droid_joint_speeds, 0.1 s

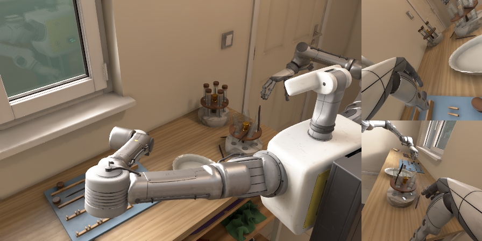R joints 59 84 -49 93 142 -76 -45, 559 -366 1025, -24 28 -93, 35 92 18, 104, tips 9 -10 133, 25 112 135, 6 113 135, -11 113 131. L joints 51 101 -61 130 88 -23 -4, 560 354 977, 24 -8 -97, -65 73 -22, 4, tips 17 -36 122, 18 -66 124, 7 -47 80, -11 -44 71. Torso joints 668. Base. Camera -424 741 1799, 73 -42 -54, -51 -86 -1

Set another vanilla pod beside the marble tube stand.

[0.00, 0.00, 0.00, 0.00, 0.00, 0.00, 0.00, 0.00, 0.000, 0.000, 0.000, 0.000, 0.000, 0.000, 0.000, 0.000, 0.000, 0.000, 0.000, 0.000, -0.23, 0.12, -0.07, -0.35, -0.66, -0.04, 1.08, 0.96, 0.000, 0.000, 0.000, 0.000, 0.000, 0.000, 0.000, 0.000, 0.000, 0.000, 0.000, 0.000, 0.000, 0.000, 0.000, 0.00]
